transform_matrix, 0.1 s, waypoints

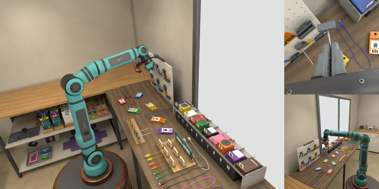R 691 88 1108, 44 -24 -87, -48 -88 0, 3. Camera 97 -1264 1759, 28 83 -48, 92 -37 -11
matrix: 0.761 -0.480 0.436 0.691 -0.415 -0.877 -0.242 0.088 0.498 0.003 -0.867 1.108; gripper: 0.003

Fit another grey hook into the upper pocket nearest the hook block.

matrix: 0.863 -0.087 0.498 0.721 -0.075 -0.996 -0.043 0.158 0.500 -0.001 -0.866 1.136; gripper: 0.000
